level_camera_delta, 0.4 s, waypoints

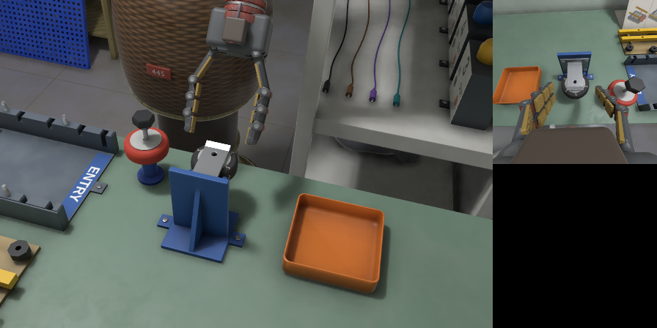R -19 514 589, -17 74 -65, -97 1 25, 89. Camera 646, 3 71 71, 100 -4 0

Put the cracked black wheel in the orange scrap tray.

R491537468500500500497
